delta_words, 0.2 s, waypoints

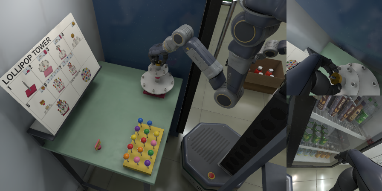R 551 842 885, 0 100 0, -66 0 75, 96, tips 15 -12 123, 21 106 124, 4 106 125, -13 107 122, -28 104 102. L 68 668 753, 1 100 -1, 81 -1 -59, 23, tips 15 -27 124, 23 -66 125, 6 -64 125, -9 -40 62, -21 -39 55. Base. Camera 1652, -1 78 63, 100 1 0

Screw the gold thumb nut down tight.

R right 0 tipaway 0t500500500i500500500m500500500r500500500 L away 1 tipaway 1 cw 25 close 15t501483495i499510497m500507497r500500497l500500498 B500500500
